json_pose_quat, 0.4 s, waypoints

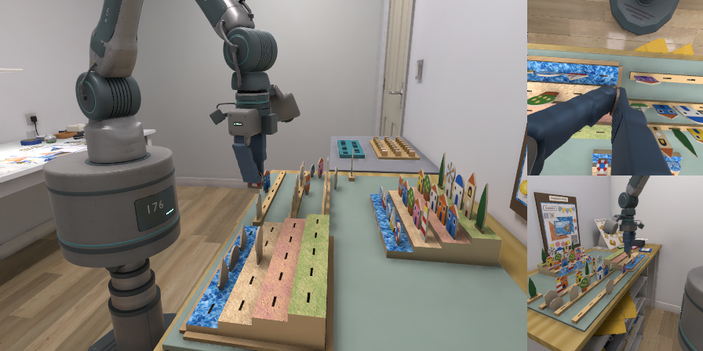R 509 -61 131, -1 1 -100, -5 100 1, 2. Base. Camera 822 -616 335, -45 85 -29, 89 46 -3
{"arm": {"position": [0.509, -0.061, 0.131], "rotation": [0.004, 0.025, -1.000, -0.005], "gripper": 0.002}, "base": [0.000, 0.000, 0.000]}

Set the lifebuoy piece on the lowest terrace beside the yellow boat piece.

{"arm": {"position": [0.536, -0.167, 0.140], "rotation": [0.001, -0.260, -0.966, 0.002], "gripper": 0.000}}
